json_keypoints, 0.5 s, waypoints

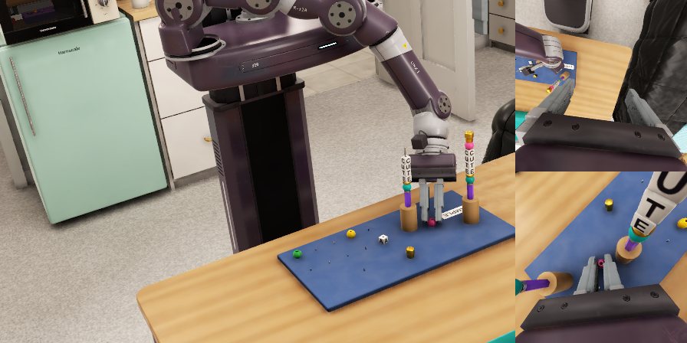R 427 121 28, 50 -39 -77, -62 -78 -1, 15. L 343 364 350, 0 0 -100, 0 100 0, 94. Base. Camera 1473 -590 778, -85 30 -43, 39 91 -15
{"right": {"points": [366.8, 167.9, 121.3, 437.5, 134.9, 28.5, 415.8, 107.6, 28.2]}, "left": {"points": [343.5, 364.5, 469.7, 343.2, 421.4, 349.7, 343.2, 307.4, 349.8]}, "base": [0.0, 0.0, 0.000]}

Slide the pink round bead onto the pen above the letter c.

{"right": {"points": [348.9, 173.0, 177.3, 420.1, 142.8, 84.4, 403.3, 118.5, 84.1]}, "left": {"points": [343.9, 364.5, 469.6, 343.5, 421.4, 349.6, 343.5, 307.4, 349.7]}, "base": [-0.1, 0.0, 0.000]}
